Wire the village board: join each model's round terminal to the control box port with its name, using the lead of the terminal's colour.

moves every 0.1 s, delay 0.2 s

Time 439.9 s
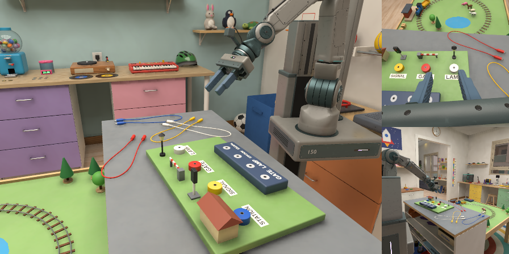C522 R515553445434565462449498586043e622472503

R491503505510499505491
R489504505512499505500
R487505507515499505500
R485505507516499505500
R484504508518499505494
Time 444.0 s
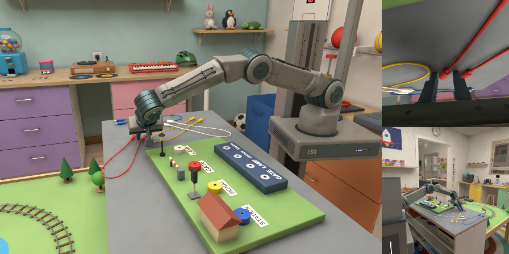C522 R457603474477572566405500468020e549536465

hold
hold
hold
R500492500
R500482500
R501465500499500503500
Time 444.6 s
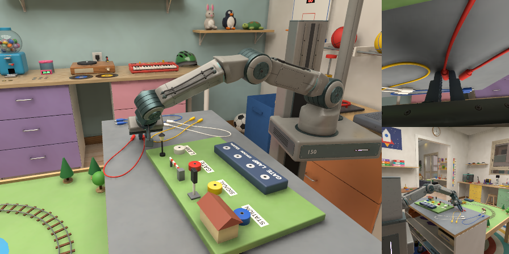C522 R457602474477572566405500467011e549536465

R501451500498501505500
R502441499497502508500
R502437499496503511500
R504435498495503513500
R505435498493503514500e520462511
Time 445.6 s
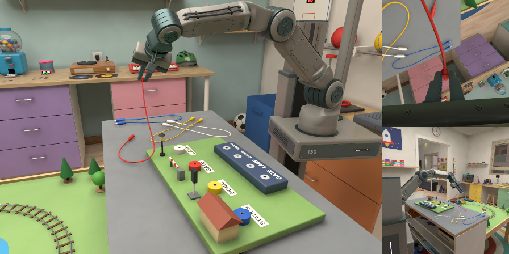C522 R461542472455571554411458481011e569502473

R520443489484505515500
R528450484483505514500
R536460477483504512500
R543477470482504511500
R547495464480505511500
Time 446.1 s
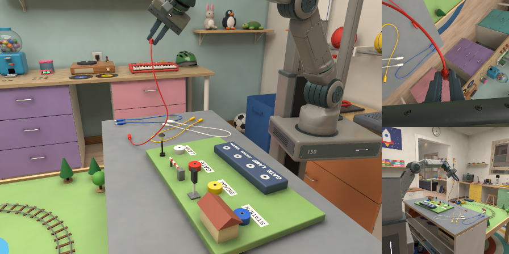C522 R474514464440571537425435504011e588486479

R548506460479505509500
R547510458478505507500
R544514457478505506500
R543517456477504505500
R542520456477504503500
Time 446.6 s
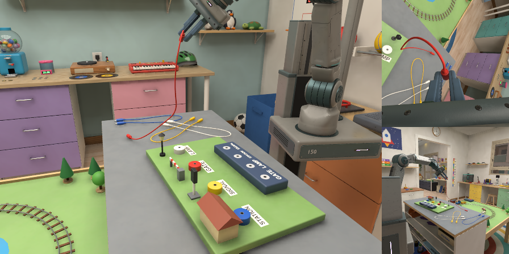C522 R499516443431571515438431537011e610476487

R541522457478505501500
R540526457478505500500
R539529457478504499500
R537533459479504497500
R535536459480504496500
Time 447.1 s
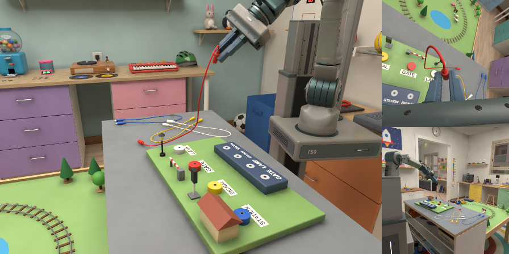C522 R521529420429570492444451567011e619473491

R534541461481503496500
R532544464482503495500
R527549468484503494500
R523552471485503494500
R519555477486503494500
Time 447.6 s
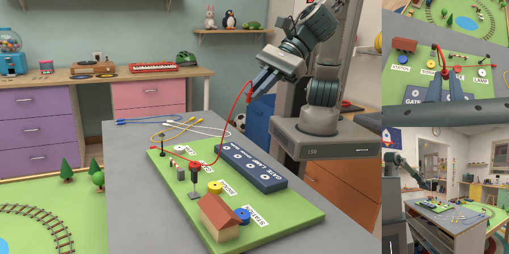C522 R538551401434570473446481582011e620475485

R516556482488502494500e494509471
R510550488492501496500e494510472
R505541494495501497500
R502527498
R501517499
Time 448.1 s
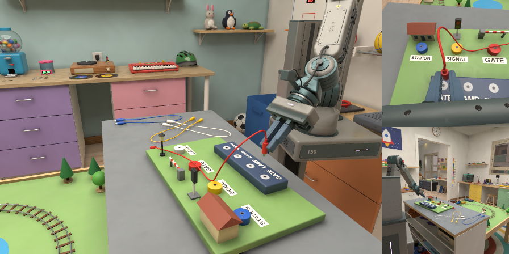C522 R546579392439570463448500585011e617479470

R500507500
R500502500
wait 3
R500501499
R501503498
R501504498
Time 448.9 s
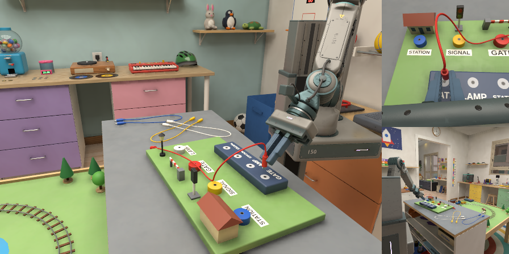C522 R546583392439570462448501585011e617481467

R501504498
R501504498
R501505498
R501505499
R500504500
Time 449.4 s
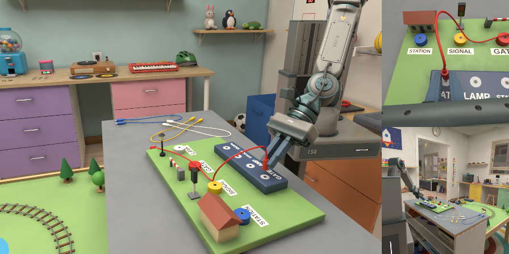C522 R546585391439570462448501585011e616482465

R500504500
R500505501
R500506500
R500506500
R500507500
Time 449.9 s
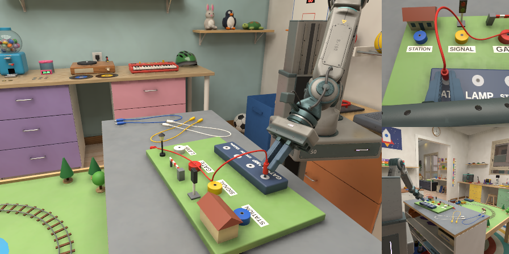C522 R547588391439570462448501586011e616483464

R500508500
R499510500
R499511499
R499512499
R500512499
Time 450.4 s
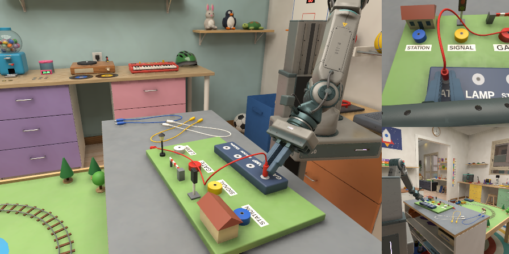C522 R547589391438569462448501586011e615483462

R500501499500500499500
hold
hold
hold
hold
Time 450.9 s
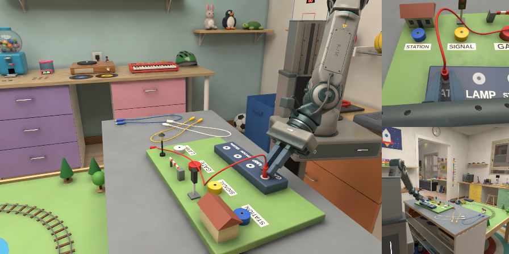C522 R547590391439569462448501586011e615484462

hold
R500499499
R500498499
hold
R500498499500499500500
hold
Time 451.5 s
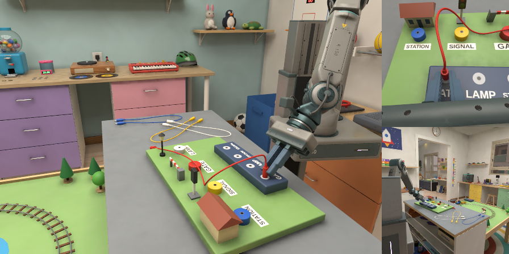C522 R547590391439570462449501586011e615484462

hold
R500500500500500500500
hold
hold
hold
R500500500500500500514
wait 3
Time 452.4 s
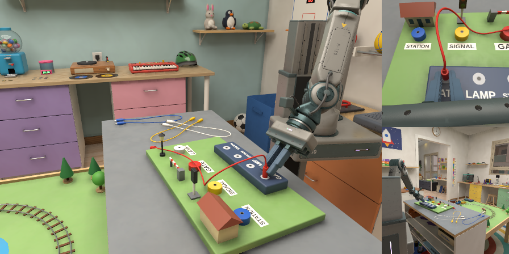C522 R547590391439570462448501585025e615483462

hold
R503494502
R507486505
R510473511
R509462519
R496458528504499501500
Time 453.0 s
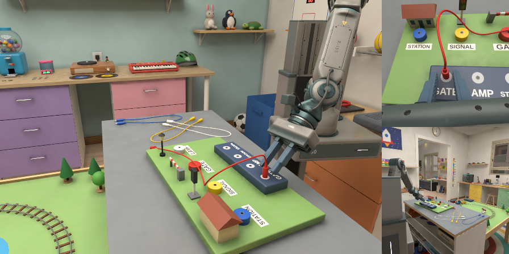C522 R549586392439570462448501585025e618480468

R479461533510498503500
R466472533517495504500
R462482532522493504500
R459489531526491502500
R458493529529489501500
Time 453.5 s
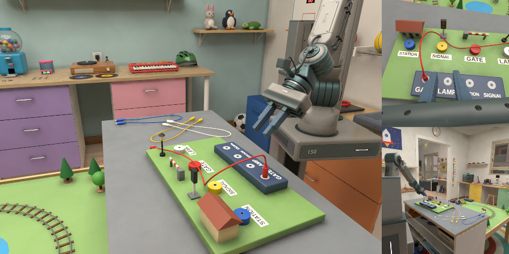C522 R540567408438573471444484581025e618475484

R458496528530487498500
R459499528530486496500e472509490
R460501527529485493500
R460503526528484491500
R461505524526482488500
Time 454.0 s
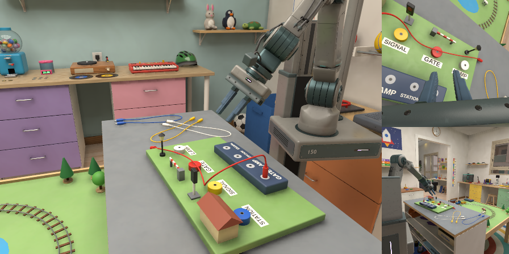C522 R518565423443582499428451549025e605479479

R460507525523481486500
R460509525520480484500
R459511524518479483500
R459514524514478482500
R458517524511478481500
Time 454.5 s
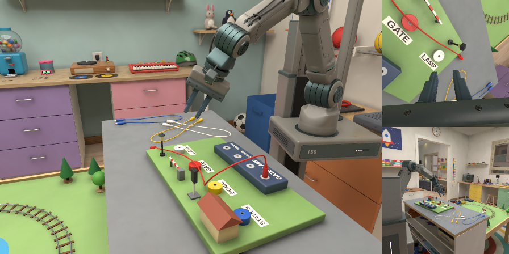C522 R496568436461590520408461500025e584490475

R458522523508479483500
R459528521505480485500
R467531517502483488500
R476531512500487491500
R487526506500491495500
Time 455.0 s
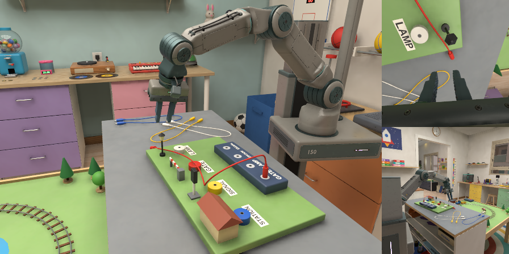C522 R474580448483596524408493461025e559511476

R494519503500496498500
R498510500
R500503500500500500500
R500500500
hold
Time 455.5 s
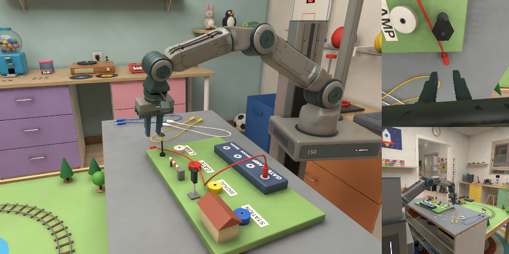C522 R469590450487597522413500451025e554518477

hold
R500503500
R500508500
R500514500500501500500
R500519500500502500500
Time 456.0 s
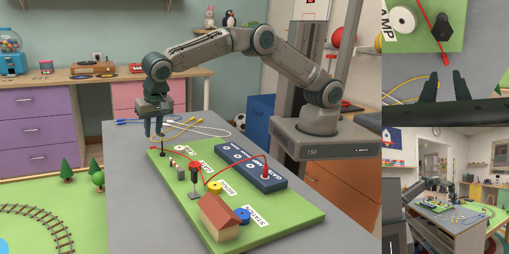C522 R469591450487597522413500451025e554518476

R500520500
R500518500
R500513500e495505502
R500509500
hold
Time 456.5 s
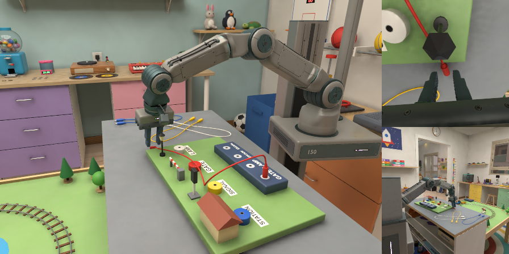C522 R469601450488597523412500453025e552521476

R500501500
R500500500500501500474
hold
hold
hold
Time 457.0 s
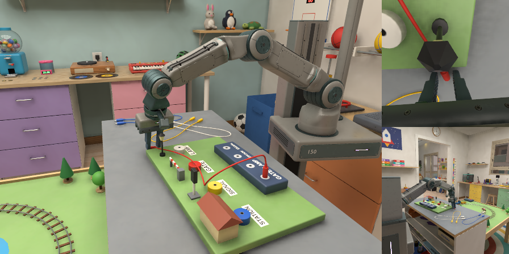C522 R469602450488597523412500453011e551522476

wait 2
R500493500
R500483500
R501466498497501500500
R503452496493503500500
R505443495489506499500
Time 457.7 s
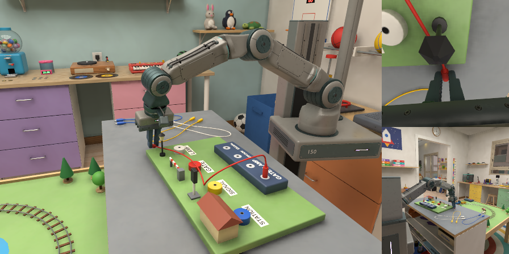C522 R469598450488597522412500453012e553519477

R507440491485509499500
R510440488482510499500
R513440484480511499500
R517443480478512499500
R520447476477513499500
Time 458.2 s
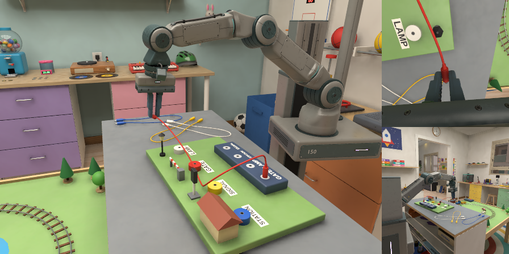C522 R473567446490600499406490468011e559507485

R526453471476513499500
R531461466476513499500
R537479462476513499500
R539498460476513499500
R535520463476512498500
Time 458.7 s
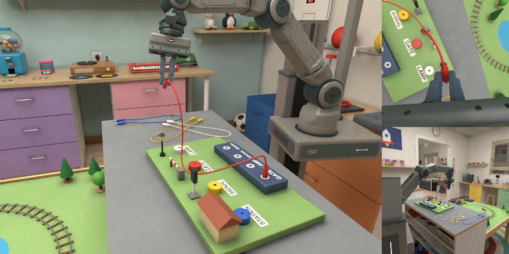C522 R486542430487591460401484497011e574490495

R528537469477512498500
R519550477478512499500e498500523
R513554484480511500500e480512532
R507553492484509499500
R504549495487507499500
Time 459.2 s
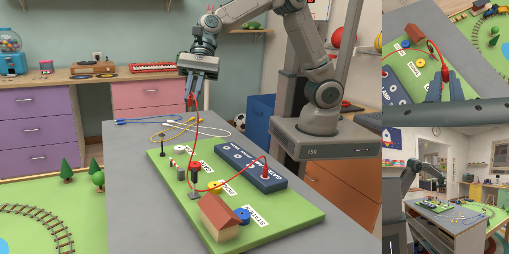C522 R502558414476568430404492525011e579486506

R502545497490506500500
R500540499493504500500
R500533499495502500500
R501523499
R501513500
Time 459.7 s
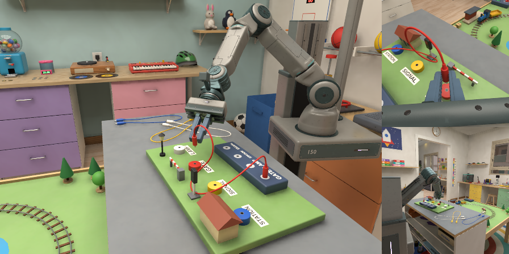C522 R503582412468554422407499537011e556511527

R500505500
hold
hold
hold
R500492501
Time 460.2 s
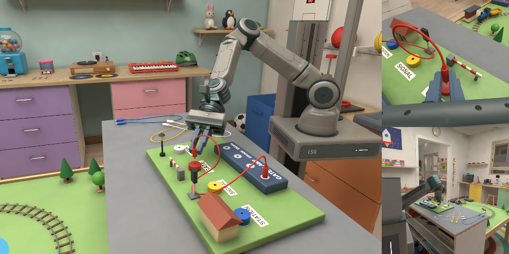C522 R503587411468552421407499537011e554515529

R501485502501500500500
R502482508506498499500
R503483514510496499500
R504483518514494499500
R505491524521492497500e546456446
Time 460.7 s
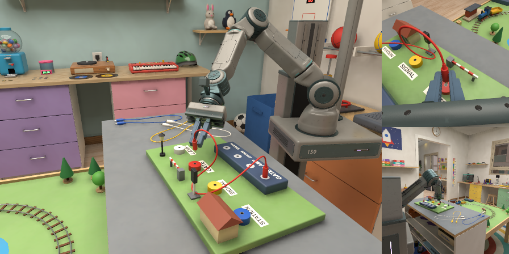C522 R504580415471558424406497534011e564499521

R505497528527491497500e538470448
R505504532531490497500
R505509533534488496500
R505513533535488496500
R504515533535488496500
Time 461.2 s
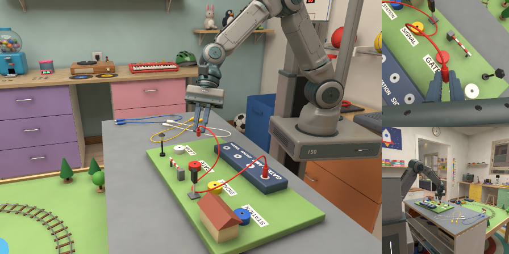C522 R507579430486589456401491513011e581486497

R503517531534488496500
R502519527532489497500
R502521521527490497500
R502522517522492497500
R501524511516495498500
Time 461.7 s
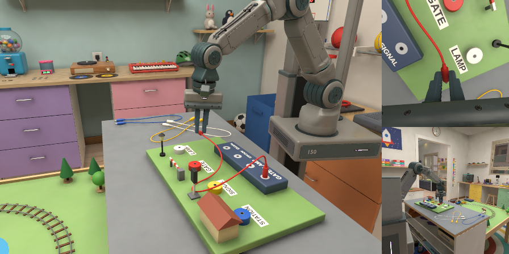C522 R508587445495599509401496489011e578491482

R501523505509497499500
R501518502
R500512501501499500518
R500506500
hold
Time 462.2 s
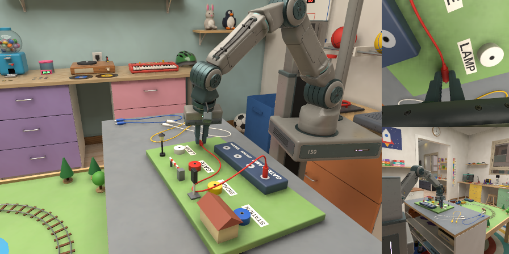C522 R508597448496597525401500483016e574496476

hold
hold
hold
R502500499503499501500
R502499499507498501500
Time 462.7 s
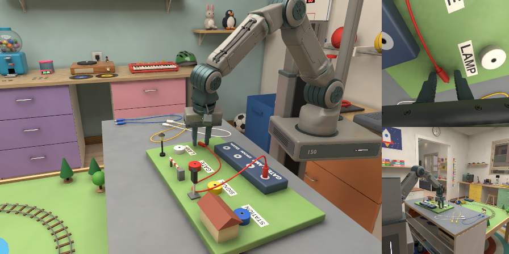C522 R508597448496597525402500483029e574496476

R502499499513497502500
R501499501517497504500
R501499501519496505500
R501498501519496504500
R500498502519496504500
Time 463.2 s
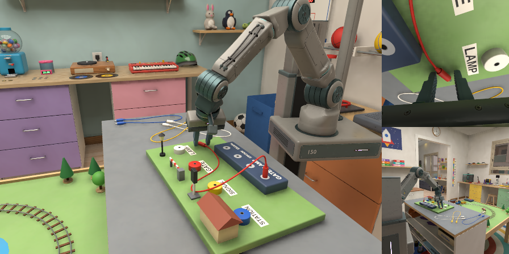C522 R509597448489588547403500477029e576499466

R500498502518496505500
R500499501516497505500
R500500500513497504500
R500502500
R501504500
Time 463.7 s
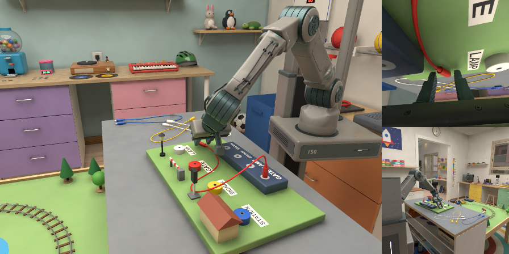C522 R509596449479569570404500471029e578506454

R501503500500500500500
hold
hold
R500500500500500500471
hold
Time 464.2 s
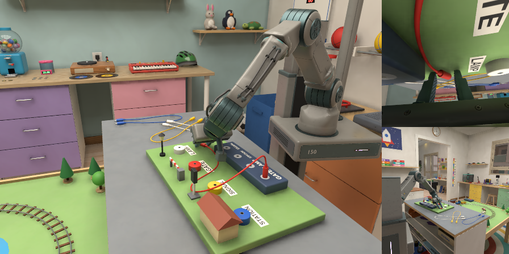C522 R509597449478567571404500470029e578507453

hold
hold
hold
hold
R500492500
R500484499500501501500e502493506
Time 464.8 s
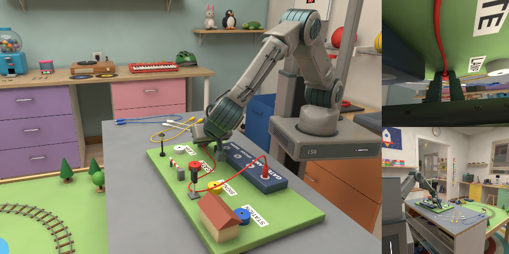C522 R509597449478567571404500470011e578507453

R499474496497502508500
R497469493494503515500
R497469490489505522500
R496475489485507527500
R495480487482507528500
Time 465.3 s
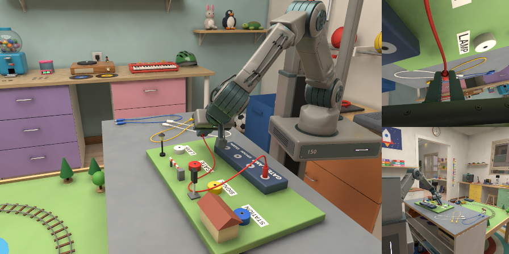C522 R508585446468568566405478476011e584499457

R495483485479507526500
R496485484477508524500
R496486484475508522500
R496488482473508519500
R496490481471508517500
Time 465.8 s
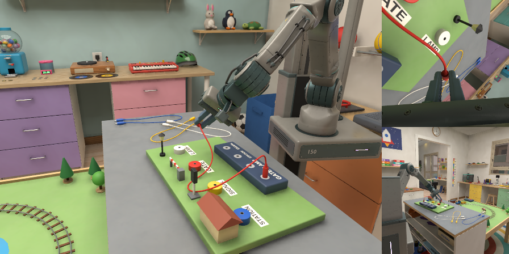C522 R506576438443569545425434507011e597490461

R496492480469508514500
R498493479468508511500
R497494479467509508500
R498497477467509505500
R498500476467509502500e501496508
